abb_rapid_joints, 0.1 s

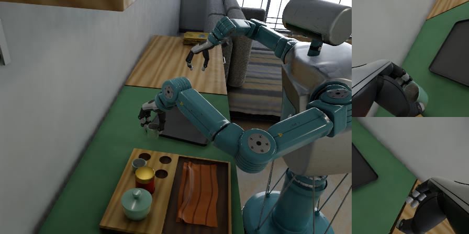R joints 113 68 -83 125 -111 80 -122, 530 -280 151, 0 0 -100, 100 0 0, 39, tips 15 20 125, 21 74 125, 4 74 125. L joints 88 37 -58 84 69 -72 7, 666 175 92, 0 0 -100, -83 56 0, 35, tips 15 -19 124, 21 -70 126, 4 -69 125. Torso joints 155. Base. Camera 539 1007 659, 5 -85 -52, -99 -10 6
T_ROB_R: MoveAbsJ [113.4,68.4,-82.6,124.9,-110.8,79.8,-122.3], vmax, fine, tool0;
T_ROB_R: g_MoveTo 39.2;
T_ROB_R: Set_thumb [15.1,19.8,124.5];
T_ROB_R: Set_index [21.1,73.9,125.2];
T_ROB_R: Set_middle [4.1,74.2,125.3];
T_ROB_L: MoveAbsJ [88.2,36.7,-58.4,84.4,68.8,-71.6,6.8], vmax, fine, tool0;
T_ROB_L: g_MoveTo 35.3;
T_ROB_L: Set_thumb [15.2,-19.5,124.4];
T_ROB_L: Set_index [21.5,-70.1,125.8];
T_ROB_L: Set_middle [4.2,-69.5,125.0];
Set_torso [155.2];
Set_base [0.0,0.0,0.0];

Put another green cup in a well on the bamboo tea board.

T_ROB_R: MoveAbsJ [113.4,68.3,-82.6,124.8,-110.9,79.9,-122.3], vmax, fine, tool0;
T_ROB_R: g_MoveTo 39.0;
T_ROB_R: Set_thumb [15.2,19.6,124.6];
T_ROB_R: Set_index [21.1,73.1,125.1];
T_ROB_R: Set_middle [4.1,74.3,125.2];
T_ROB_L: MoveAbsJ [87.4,40.0,-56.6,80.0,71.8,-70.8,-0.8], vmax, fine, tool0;
T_ROB_L: g_MoveTo 20.3;
T_ROB_L: Set_thumb [17.6,-44.8,118.4];
T_ROB_L: Set_index [20.9,-53.6,121.5];
T_ROB_L: Set_middle [4.6,-62.5,122.9];
Set_base [-0.1,0.1,0.0];
